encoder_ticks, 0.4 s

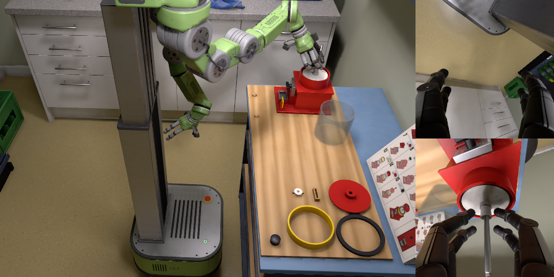R joints -52 34 37 27 -1 -101 9, 572 218 1054, 56 -16 -82, 27 96 0, 33, tips 18 -24 146, 18 24 147, -18 24 147, -18 -24 146. L joints -3 -42 42 26 147 64 -151, -1 258 611, -44 24 -87, -80 -55 25, 126, tips 18 74 147, 18 -74 147, -18 -74 147, -18 74 147. Torso joints 826. Base. Camera 177 -1135 1939, -2 71 -70, 100 4 1
1453,2438,2468,2354,2034,894,2150,33,18,-24,146,18,24,147,-18,24,147,-18,-24,146,2015,1569,2530,2345,3721,2777,327,126,18,74,147,18,-74,147,-18,-74,147,-18,74,147,826,0,0,2048

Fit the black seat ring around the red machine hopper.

1437,2164,2682,2503,2092,765,2193,61,18,-41,146,18,41,147,-18,41,147,-18,-41,146,2006,1569,2530,2345,3726,2780,331,126,18,74,147,18,-74,147,-18,-74,147,-18,74,147,826,0,0,2048
